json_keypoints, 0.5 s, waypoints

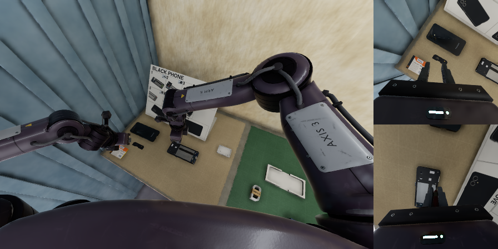R 458 78 916, 0 0 -100, 100 -8 0, 10. L 404 321 971, 45 4 -89, 9 -100 0, 30. Base. Head 5 54. Camera 128 10 1513, 58 5 -81, 9 -100 0
{"right": {"points": [458.3, 77.8, 1036.2, 442.7, 79.0, 916.3, 473.1, 76.6, 916.2]}, "left": {"points": [350.1, 316.6, 1078.1, 406.3, 296.7, 971.0, 402.0, 346.1, 971.1]}, "base": [0.0, 0.0, 0.000], "head": [0.089, 0.942]}

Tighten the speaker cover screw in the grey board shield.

{"right": {"points": [467.7, 75.0, 1036.1, 459.7, 67.9, 916.2, 474.7, 81.3, 916.1]}, "left": {"points": [350.0, 316.7, 1077.6, 406.1, 296.8, 970.5, 401.8, 346.3, 970.6]}, "base": [-0.1, -0.1, 0.000], "head": [0.091, 0.943]}
